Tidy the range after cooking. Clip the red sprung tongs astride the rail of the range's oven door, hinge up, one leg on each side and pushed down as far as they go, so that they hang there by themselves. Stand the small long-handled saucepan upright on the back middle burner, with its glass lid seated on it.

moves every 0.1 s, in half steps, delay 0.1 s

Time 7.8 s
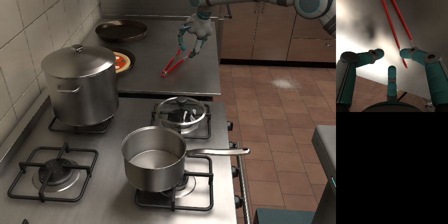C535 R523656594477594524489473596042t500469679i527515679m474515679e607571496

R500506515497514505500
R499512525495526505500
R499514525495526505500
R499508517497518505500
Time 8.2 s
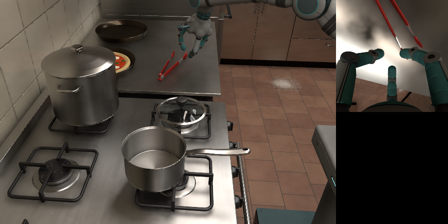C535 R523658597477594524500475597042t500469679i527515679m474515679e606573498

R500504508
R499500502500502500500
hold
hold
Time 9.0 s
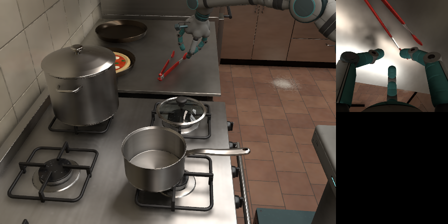C535 R521659597476594524507477597042t500469679i527515679m474515679e605575499

R453500438502486499500
R460498447500488500500
R474498466500492500500
R487500483
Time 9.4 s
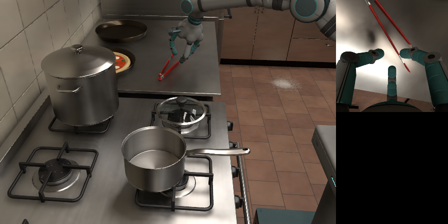C535 R513659586475594523498476597042t500469679i527515679m474515679e603573493

R496500495
hold
hold
R497516503t500504500i497498500m503498500
R491534507t500507497i492496496m508495496
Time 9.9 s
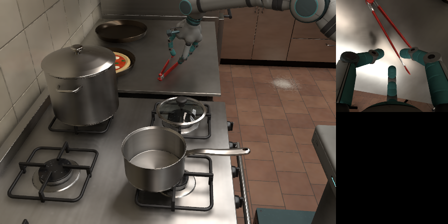C535 R512659585474594523497475597042t500469679i527515679m474515679e603573492

R488546510t500504500i497498500m503498500
R487544512t500508497i490494495m510494495
R488540510t500499502i502501502m498501502
R491530507t500505498i493496497m508496497
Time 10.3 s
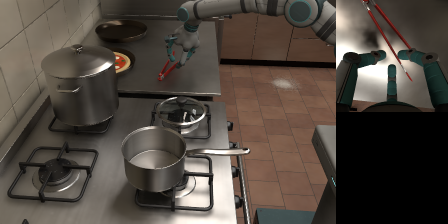C535 R509667587475594523497476597029t500475678i521512677m479512677e600578495

R495514504t500496502i505503503m495503503
hold
R500502500t500494503
Rt500501502i498499501m502499501
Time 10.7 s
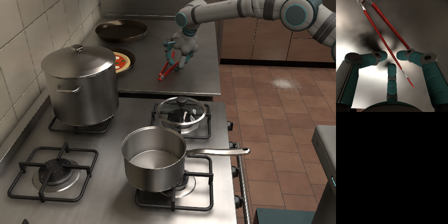C535 R508671588474594523497476597027t500477677i521512678m480512678e598580496

hold
Rt500503501
Rt500504500i496498500m505497500
Rt500504500i496498500
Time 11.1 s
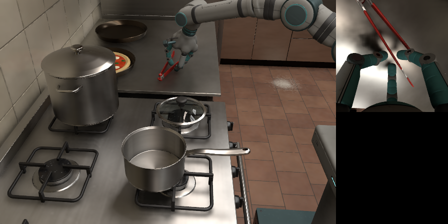C535 R508671588474594523497476597024t500479678i520511679m481511679e598580496

Rt500504501i496498500m504497500
Rt500503501i496498500m505497500
Rt500503501i496498500m505497500
Rt500504501i500500499m505497500
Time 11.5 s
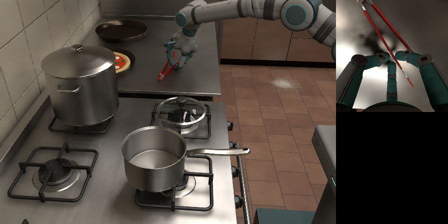C535 R508671588474594523497476597014t500485679i516509679m485508679e598580496

Rt500505500i500500499m505497499
Rt500505500m505497499
Rt500505500m505497500
Rt500504497i494497497m506497496
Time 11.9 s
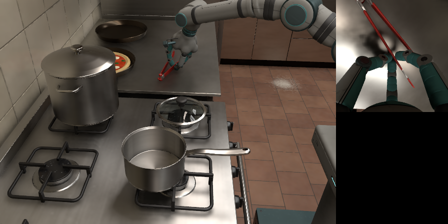C535 R508671587474594523497476597006t500491679i516509679m491505679e598580496

Rt500514491i481489488m518489486
Rt500523483i470483477m529483473
Rt500519487i475486482m525485479
Rt500517489i479488485m523486482
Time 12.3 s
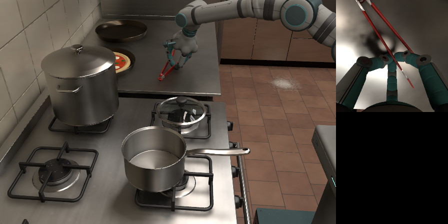C535 R508672587475594523497476597001t500493678i513507677m493505678e598581496

hold
hold
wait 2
R500496500
hold
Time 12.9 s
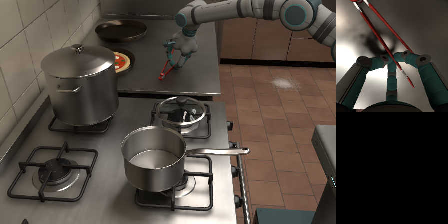C535 R508672588474594523497476597000t500493677i512507677m493505678e598581496

hold
hold
R502484499500496500500
R501472496500490500500
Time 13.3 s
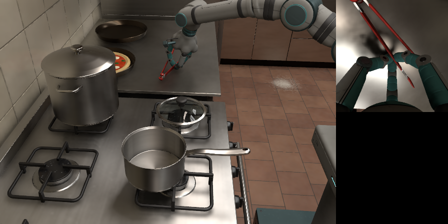C535 R508671587474594523497476597000t500493677i512507677m493505678e598580496

R503476489500480500500
R506490484500470500500t500518488i478487484m524486480
R507496481500464500500t500521486i475485481m527484477
R505498480500464500500t500523484i472484478m530482474
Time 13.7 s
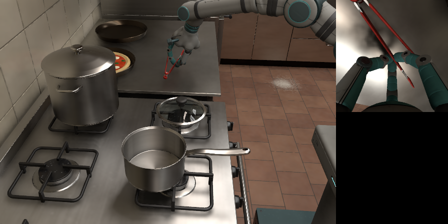C535 R509667584470594517476475594000t500493677i512507676m493505678e601577495

R505498480500464500500t500524483i471483476m531481472
R507496479500462500500
R507498479498462501500
R507498481498464501500i471483477
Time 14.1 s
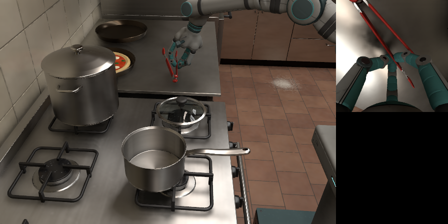C535 R510667579466594508450475583000t500493677i512507676m493505678e603576496

R505498482500464500500
R505498480499462498500
R505498480499462498500
R505498480498462501500
